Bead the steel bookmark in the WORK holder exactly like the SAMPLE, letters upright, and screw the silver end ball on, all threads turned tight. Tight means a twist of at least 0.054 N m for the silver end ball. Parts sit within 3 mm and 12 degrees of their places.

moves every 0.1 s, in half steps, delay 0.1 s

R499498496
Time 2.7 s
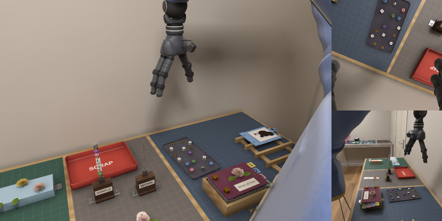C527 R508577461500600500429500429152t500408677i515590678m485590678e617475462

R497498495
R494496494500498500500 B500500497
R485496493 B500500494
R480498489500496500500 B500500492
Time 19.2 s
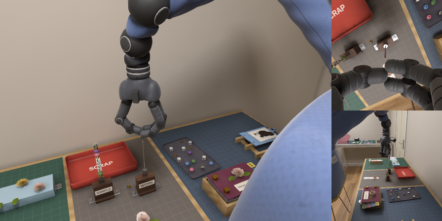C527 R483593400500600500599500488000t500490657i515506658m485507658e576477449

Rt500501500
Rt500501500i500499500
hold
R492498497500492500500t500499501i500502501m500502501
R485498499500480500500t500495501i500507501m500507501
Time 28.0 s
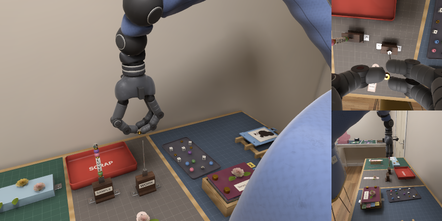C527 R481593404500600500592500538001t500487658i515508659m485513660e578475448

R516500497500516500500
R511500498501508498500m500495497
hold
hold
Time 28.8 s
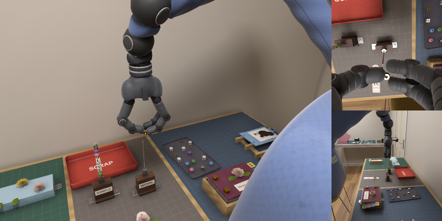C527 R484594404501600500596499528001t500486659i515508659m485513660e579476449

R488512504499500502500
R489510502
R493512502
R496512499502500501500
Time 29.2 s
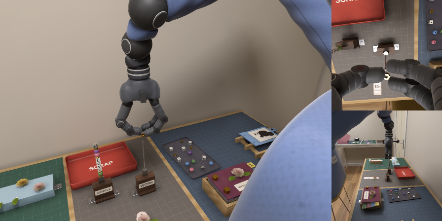C527 R482596405500600499596500528001t500486659i515508659m485513660e577478450

R499510497
R499508496
R499508496
R499508497
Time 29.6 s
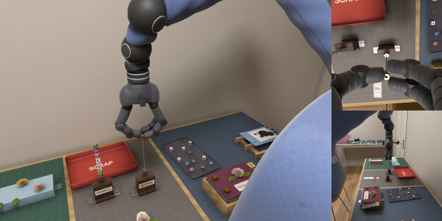C527 R482599405500600500596500528001t500486659i515508659m485513660e576480451

R499508497
R499508497e497502501
R499514497
R499524496
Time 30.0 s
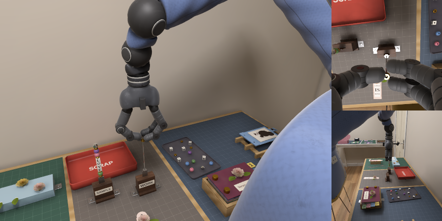C527 R482601406500600500596500528001t500486659i515508659m485513660e575480451

R501540496
R501550498
R499556497
R499558497
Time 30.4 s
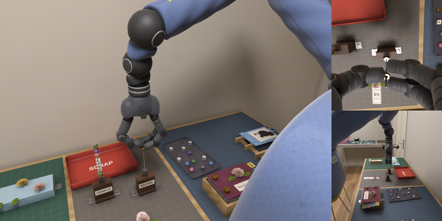C527 R482611406500600500596500528001t500486659i515508659m485513660e572487454

R499556496e480534514
R501552496e482530511
R501536496
R501516498t500502499m500496498
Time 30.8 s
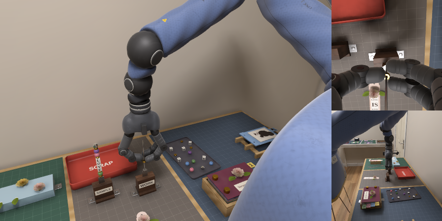C527 R482623405500600500596500528001t500486659i515508659m485513660e568493457

R498502499t500501500m500499500
Rt500499500i500501500m500501500
Rt500498500i500503500m500502500
Rt500496500i500504500m500504500
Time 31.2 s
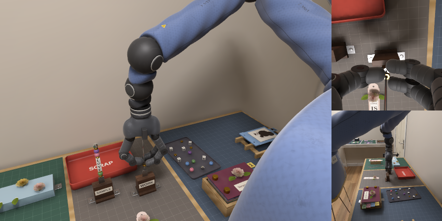C527 R482624406500600500596500528002t500486659i515508659m485513660e567493457

Rt500494500i500509501m500505500
hold
Ri500506501
hold
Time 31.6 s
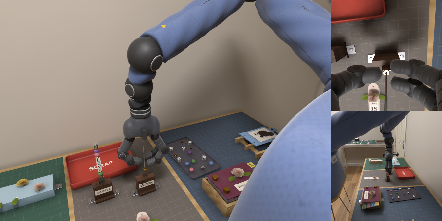C527 R482624406500600500596500528014t500480659i515516659m485518660e567493457

hold
hold
hold
R499484497
R499466497
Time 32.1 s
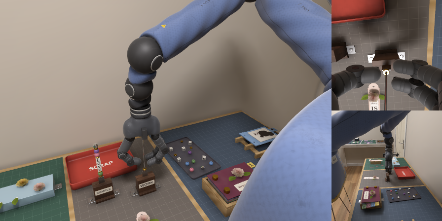C527 R482623406500600500596500528016t500480659i515518660m485518660e568493457

R499440497
R501418496
R499406496e533448477
R499406496e532446473
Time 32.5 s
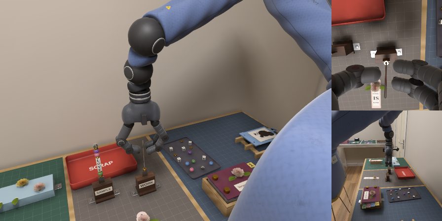C527 R482607406499600500596501528016t500480659i515518660m485518660e574484453

R502416501
R507432504
R517454512500502500500
R530478518501506498500
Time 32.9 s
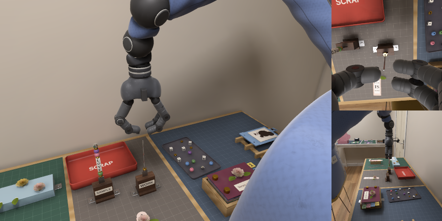C527 R484593407499600500596501527016t500480659i515518660m485518660e582476450

R542502525501514498500
R547522529500522500500
R549538529500528500500e544530532
R547546529501534498500e538532530
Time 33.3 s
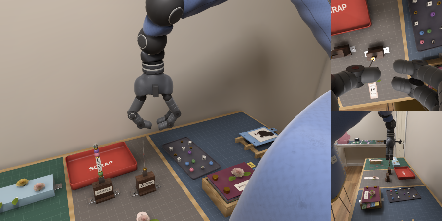C527 R494597414499600500599501512016t500480659i515518660m485518660e591479455

R545548528501536498500e538536532
R544550527500536500500e540540532
R544550527500536500500
R545550528501534498500
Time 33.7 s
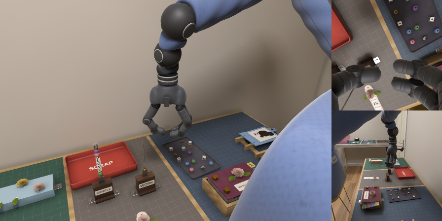C527 R504608421499600500599501485016t500480659i515518660m485518660e600487461

R544552525501534498500
R542552525500536500500
R544552525500536500500
R544552527503534499500e539538522
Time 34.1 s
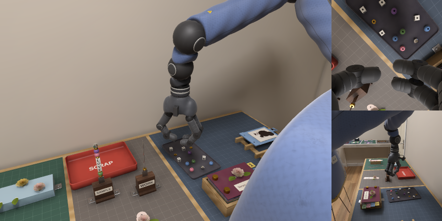C527 R514620427500600499591500459016t500480659i515518660m485518660e608497467

R542554527503534499500e536538518
R538554524501534498500e535544520
R533558520500530500500e531548521
R526560515500524500500
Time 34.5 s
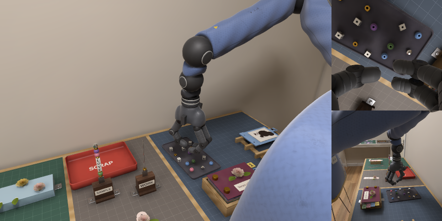C527 R522632433500600499578500438016t500480659i515518660m485518660e615506471

R518554508503514499500
R508544503
R503532499
R501518498500500500500
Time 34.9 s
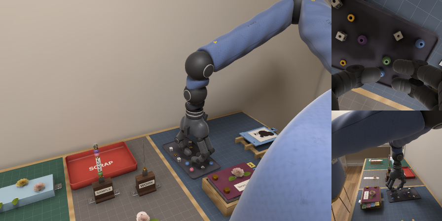C527 R525643434501600500574500433016t500480659i515518660m485518660e615513474

R501506498
hold
hold
hold
R498502499
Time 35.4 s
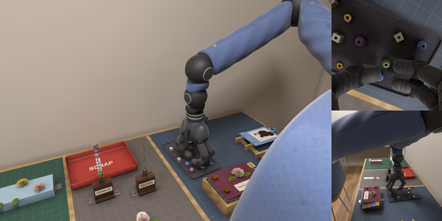C527 R525644434500600500574500433016t500480659i515518660m485518660e615514475

R498508499
R498514499
R499514497
R499510497
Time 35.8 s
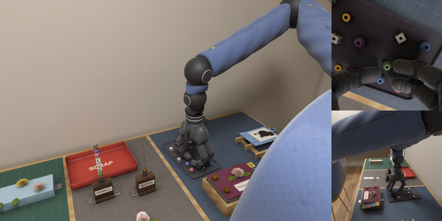C527 R525647435500600500574499433016t500480659i515518660m485518660e614516475

R499508497
hold
R499502496
Rt500506500i500496500m500496500e504496499
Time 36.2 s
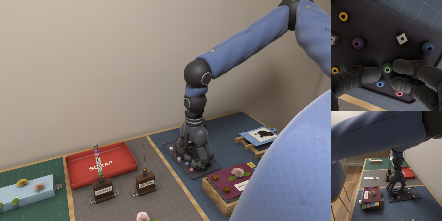C527 R525649435500600500574500433016t500480659i515518660m485518660e614518476

R499498497t500507500i500495500m500495500
Rm500495500
Rt500504500i500495500m500495500
Rt500498500i500501500m500495500
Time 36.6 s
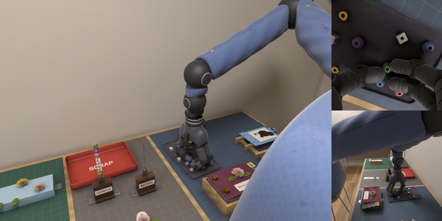C527 R525649435500600500574500433005t500486659i515514660m485513660e613516475

Rm500495500
Rt500501499i500498499m500500499
Rt500504498i500496499m500500499
Rt500505498m500499499
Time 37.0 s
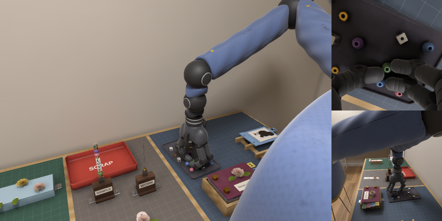C527 R525649435500600500574500433004t500485659i515514660m485510660e613516475

R499490497i500496498m500499499
R499484497m500499499
R501480498i500495498m500499499
R499480497
